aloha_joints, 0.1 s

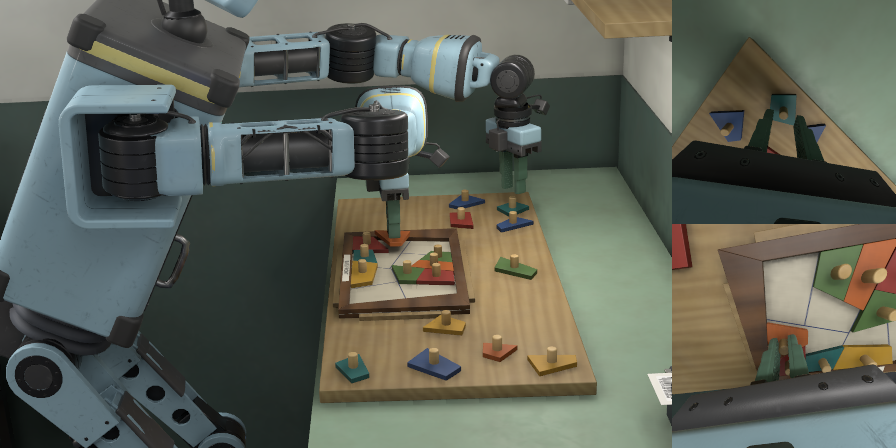R joints 114 -6 -98 81 -92 82 -94, 429 116 62, 0 0 -100, 3 -100 0, 13. L joints 115 26 -98 49 95 -81 51, 669 275 74, 1 -1 -100, 46 -89 1, 30. Torso joints 406. Base. Camera 324 -1715 799, 0 93 -37, 100 -2 -6
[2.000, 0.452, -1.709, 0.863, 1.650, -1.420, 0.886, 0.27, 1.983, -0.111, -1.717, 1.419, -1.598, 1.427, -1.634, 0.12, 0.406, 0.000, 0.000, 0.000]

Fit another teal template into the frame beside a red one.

[1.973, 0.444, -1.706, 0.852, 1.639, -1.397, 0.882, 0.27, 1.973, -0.111, -1.725, 1.416, -1.606, 1.419, -1.635, 0.06, 0.406, 0.000, 0.000, 0.000]
